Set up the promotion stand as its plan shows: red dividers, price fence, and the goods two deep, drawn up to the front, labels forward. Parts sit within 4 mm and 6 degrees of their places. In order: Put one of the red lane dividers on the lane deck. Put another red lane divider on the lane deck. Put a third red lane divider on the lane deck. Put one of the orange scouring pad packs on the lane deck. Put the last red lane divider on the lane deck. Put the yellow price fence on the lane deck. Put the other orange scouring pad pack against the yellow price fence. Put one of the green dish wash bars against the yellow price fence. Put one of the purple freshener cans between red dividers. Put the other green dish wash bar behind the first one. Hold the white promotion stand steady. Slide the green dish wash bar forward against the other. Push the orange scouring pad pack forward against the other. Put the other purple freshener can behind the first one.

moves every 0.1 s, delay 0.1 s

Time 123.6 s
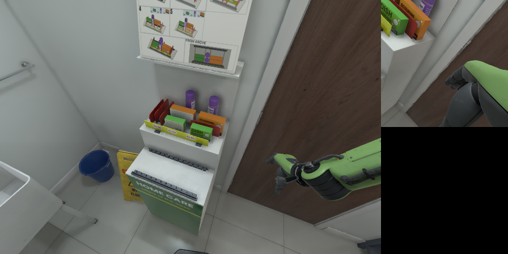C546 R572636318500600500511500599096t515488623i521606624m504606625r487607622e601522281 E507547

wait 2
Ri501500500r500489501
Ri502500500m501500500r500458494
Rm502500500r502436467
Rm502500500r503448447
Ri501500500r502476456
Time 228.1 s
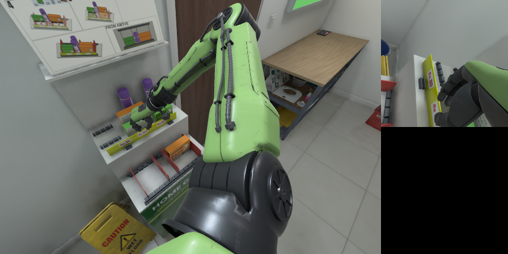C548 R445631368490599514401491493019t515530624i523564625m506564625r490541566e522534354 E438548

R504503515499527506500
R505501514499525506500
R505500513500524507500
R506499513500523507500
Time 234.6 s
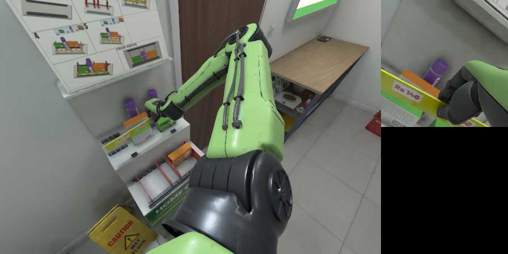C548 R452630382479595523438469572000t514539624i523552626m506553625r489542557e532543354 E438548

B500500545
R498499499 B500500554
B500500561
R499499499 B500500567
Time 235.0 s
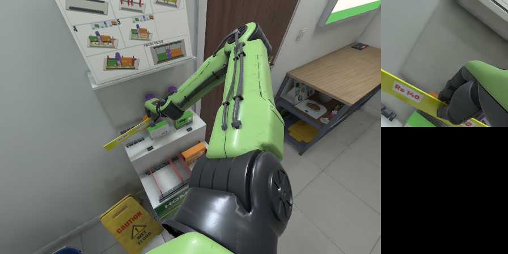C548 R452630382479595523438469572000t514539624i523552626m506553625r489542557e532542354 E438548

B499500573
B499500577
R499500499 B500500579
B500500579
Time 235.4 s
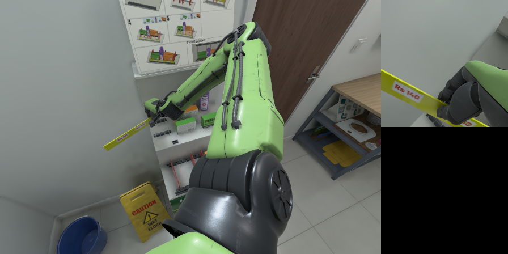C548 R452630382480595523438469572000t514539624i523552626m506553625r489542557e535542353 E438548

B499500578
B499500576
B500500572
B500500566
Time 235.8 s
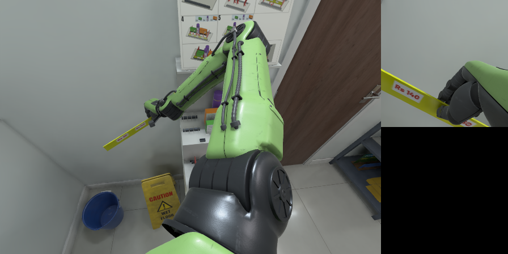C548 R452630382480595523438469572000t514539624i523552626m506553625r489542557e535542353 E438548

B499500560
B499500552
B500500543
R502499499 B500500532
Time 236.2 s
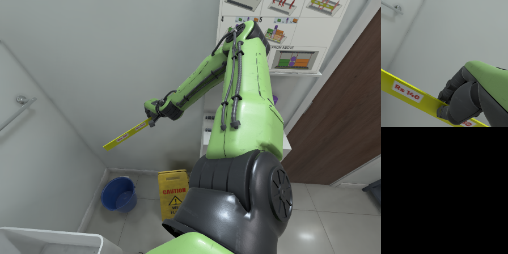C548 R452630382480595523438469572000t514539624i523552626m506553625r489542557e531542354 E438548

R501500500 B499500522
B499500511
R502500500t503518494r500501499 B497500504
B491500501
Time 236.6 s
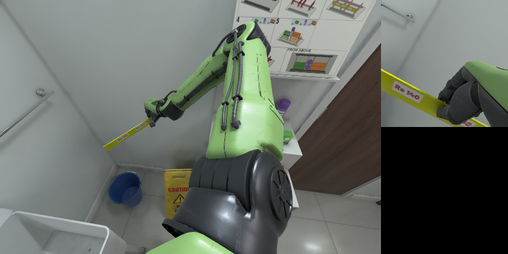C548 R452631382480595523438469572000t514539624i523552626m506553625r489543556e532542354 E438548

B481500504
R502498499 B472500508
B463500512
B455500514
